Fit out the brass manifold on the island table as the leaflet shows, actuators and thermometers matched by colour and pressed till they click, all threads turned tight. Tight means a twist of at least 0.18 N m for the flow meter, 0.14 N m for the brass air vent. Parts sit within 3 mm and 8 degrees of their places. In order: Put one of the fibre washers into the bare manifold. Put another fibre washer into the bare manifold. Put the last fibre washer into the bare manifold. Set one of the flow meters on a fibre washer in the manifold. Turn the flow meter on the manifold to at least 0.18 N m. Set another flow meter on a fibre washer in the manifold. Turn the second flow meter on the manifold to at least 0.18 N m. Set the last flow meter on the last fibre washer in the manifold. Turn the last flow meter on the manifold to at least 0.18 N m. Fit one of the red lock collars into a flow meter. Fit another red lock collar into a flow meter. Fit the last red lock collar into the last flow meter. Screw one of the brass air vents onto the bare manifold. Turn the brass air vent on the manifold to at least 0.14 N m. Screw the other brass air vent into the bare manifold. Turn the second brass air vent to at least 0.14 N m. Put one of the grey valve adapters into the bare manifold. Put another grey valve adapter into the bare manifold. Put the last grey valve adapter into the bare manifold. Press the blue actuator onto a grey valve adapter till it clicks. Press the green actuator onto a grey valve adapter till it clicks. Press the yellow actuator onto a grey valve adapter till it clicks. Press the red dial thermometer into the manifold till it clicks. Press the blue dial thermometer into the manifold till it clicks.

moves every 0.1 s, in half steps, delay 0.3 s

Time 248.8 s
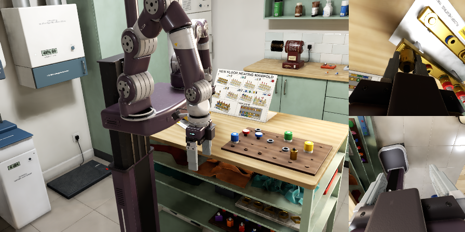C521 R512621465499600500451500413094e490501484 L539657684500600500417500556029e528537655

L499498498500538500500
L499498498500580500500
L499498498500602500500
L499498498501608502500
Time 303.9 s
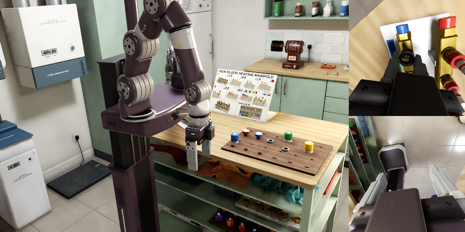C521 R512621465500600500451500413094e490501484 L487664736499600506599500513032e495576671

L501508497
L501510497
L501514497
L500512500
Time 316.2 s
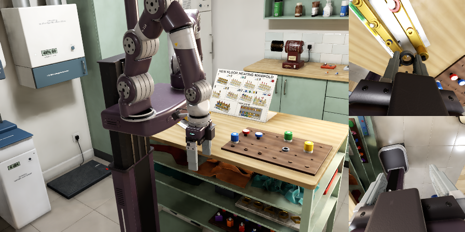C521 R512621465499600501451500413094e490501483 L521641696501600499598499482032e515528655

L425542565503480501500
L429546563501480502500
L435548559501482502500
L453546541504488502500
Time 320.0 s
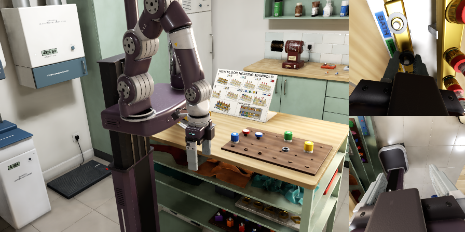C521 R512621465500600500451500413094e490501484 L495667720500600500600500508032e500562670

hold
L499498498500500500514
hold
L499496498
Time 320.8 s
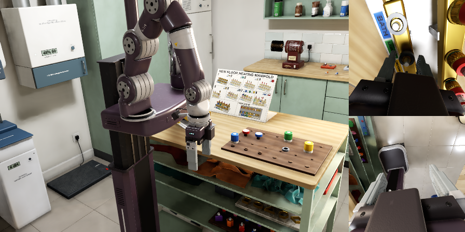C521 R512621465500600500451500413094e490501484 L495667720500600500600500508046e499562670

hold
L501476497
L503452489500502500500
L514434465500510500500
L527430441500516500500
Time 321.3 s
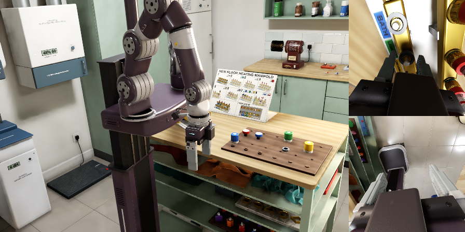C521 R512621465500600500451500413094e490501484 L495664720500600500600500508046e500561670

L537442418500520500500
L544462404498522501503
L547478398497524499500
L547486398497526499500
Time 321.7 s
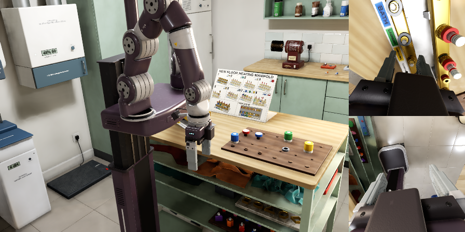C521 R511621465500600500451500413094e490501483 L500653709500600501600500498046e502542664

L550492398497526499500
L553494399497526499500
L558496400497528499500
L563500404497530499500
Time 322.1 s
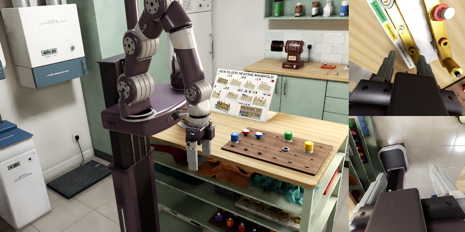C521 R512621465499600500451500413094e490501484 L510649688500600501598500480049e509530655

L570502407500532500500
L573504412499532498500
L577508415497532499500
L579510418497532499500
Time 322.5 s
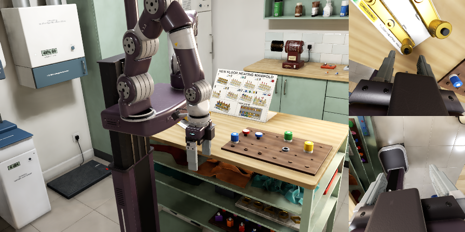C521 R512621465499600500451500413094e490501484 L524649668499600501591501459049e519525648

L583512421499532498500
Re502500499 L584514422499532498500e566514443
L586514426500534500500e564516437
Re502500499 L589514428499534498500e566518440
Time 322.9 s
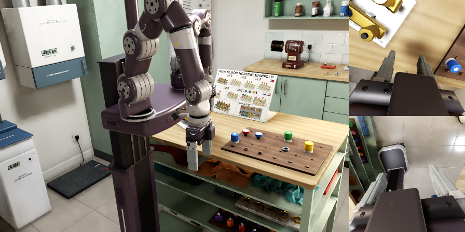C521 R512621465499600500451500413094e490501484 L540651651500600500579500439049e534525640

L589516428499532498500e571518444
L588516429499532498500e568520443
Re502500499 L591516430499532498500e558522438
L589516428499532498500
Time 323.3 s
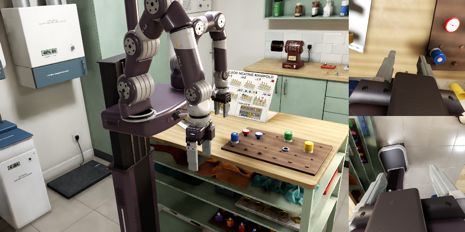C521 R512621465499600500451500413094e491500483 L559655636499600500562501422049e549529628

L588516429499532498500
L588516429499530498500
L586514430499530498500
L586514430498530497500
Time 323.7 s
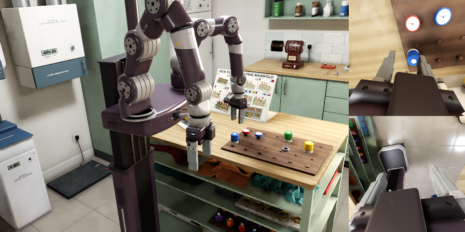C521 R512621465499600500451500413094e491500483 L578658622499600501542501409049e561534614

L586516430496528498500
L586516430497526499500
L586516430499524498500
L586516430499524498500
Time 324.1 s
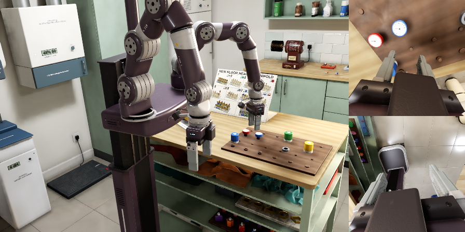C521 R512621465499600500451500413094e491500483 L597662607499600501522501403049e570540603

L584520431499522498500
L580524436499520498500
L561526450499514498500
L538526467498508497500
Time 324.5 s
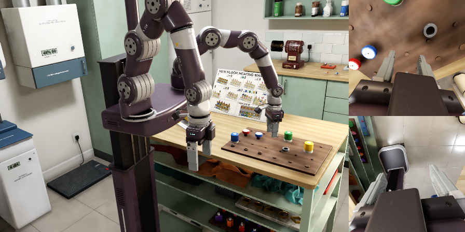C521 R512621465499600500451500413094e491500483 L615666593499600501505501400049e577551592

L518516484498504497500
hold
hold
hold
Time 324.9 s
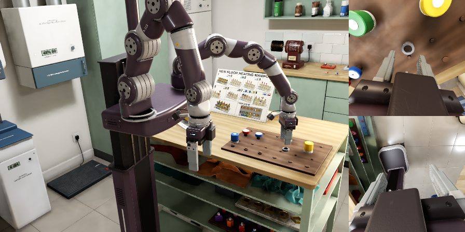C521 R512621465499600500451500413094e490500483 L625672585499600500498500400049e581560588

L499508498
L499520498
L498528501
L498532501
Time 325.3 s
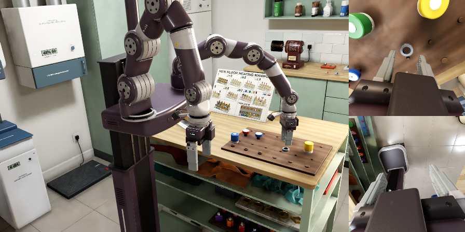C521 R512621465499600500451500413094e491500483 L625673585500600500498500400049e581561588

L497528499
L497522499
L498516501
L496510500
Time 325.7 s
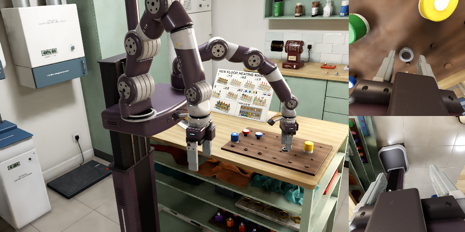C521 R512621465499600500451500413094e491500483 L625679585500600500498500400049e581567588

L497504499
hold
hold
L498496501500500500460
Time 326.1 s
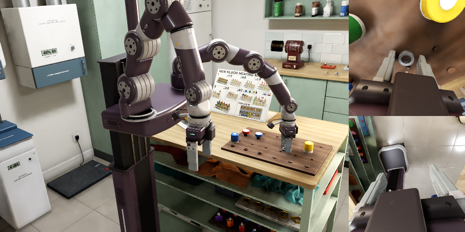C521 R512621465499600500451500413094e491500483 L625682585500600500498500400049e581570588

L498496501500500500460
L498498501500500500462
L497498499
hold
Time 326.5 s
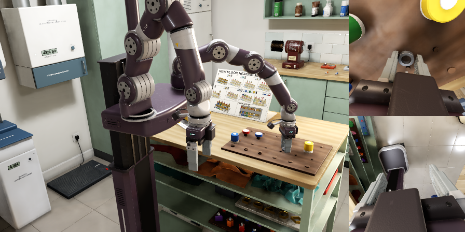C521 R512621465499600500451500413094e491500483 L625682585500600500498500400033e581570588

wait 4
L497498502
hold
hold
hold
L496476500
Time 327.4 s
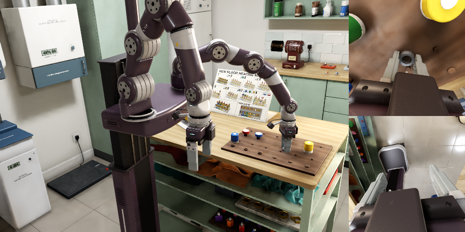C521 R512621465499600500451500413094e491500483 L625682585500600500498500400033e581570588

L492452505500496500500
L473434521500490500500
L453428538500484500500
L434438553501480502500
L423454562499478503500
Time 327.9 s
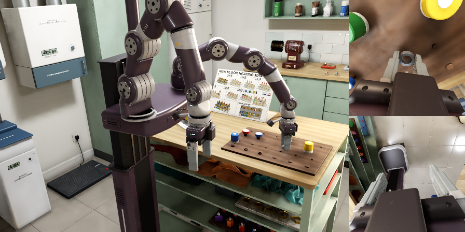C521 R512621465499600500451500413094e491500483 L624676586500600500500500400033e580560589

L417470568499474503500
L417476571501472502500
L414480570501472502500
L414480570501472502500
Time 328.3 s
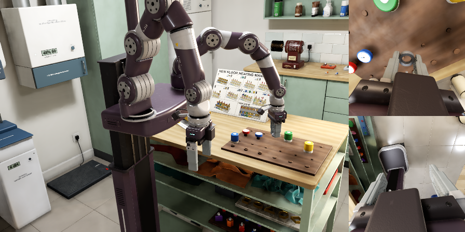C521 R512621465499600501451500413094e491500483 L608663600501600499518499402033e574545598

L414480570501470502500
L414480570501470502500
L414480570501468502500
L415480572501468502500
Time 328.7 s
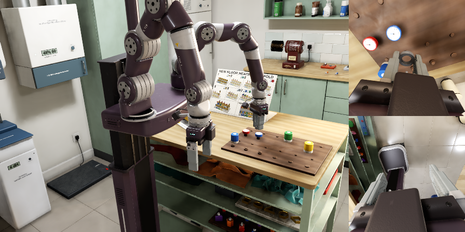C521 R512621465499600501451500413094e491500483 L590659614501600499538499408033e566536609

L412480571501468502500
L412480571501466502500
L412480571501466502500
L412480571501466502500
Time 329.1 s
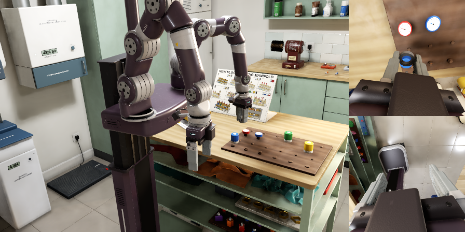C521 R512621465499600501451500413094e491500483 L572655629501600499558499419033e556530621

L413482573501466502500
L413484573501466502500
L414484574501466502500
L417486575502468503500
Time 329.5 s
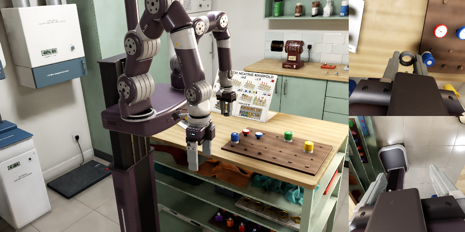C521 R512621465499600501451500413094e491500483 L557652642501600499575499434033e542526632

L419488578502468503500
L420492580501468502500
L422494584501468502500
L423498585502470503500
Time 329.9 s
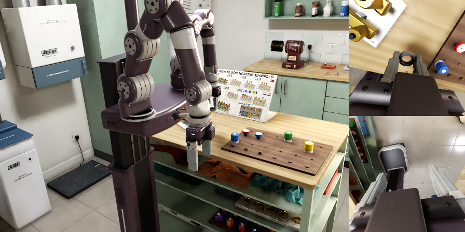C521 R512621465499600501451500413094e491500483 L539649658501600499589499454033e528525641

L426502586502472503500
L432504587501474502500
L434508588501474502500
L435514589503476501500
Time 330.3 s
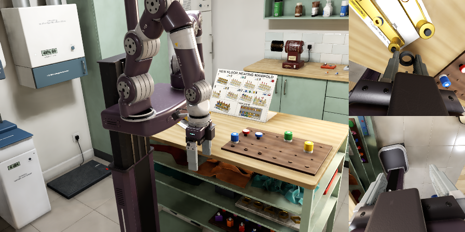C521 R512621465499600501451500413094e491500483 L524648676501600499597499475033e516528650

L436524587503478501500
L443532578501480502500
L462540552502486503500
L479540527504492502500
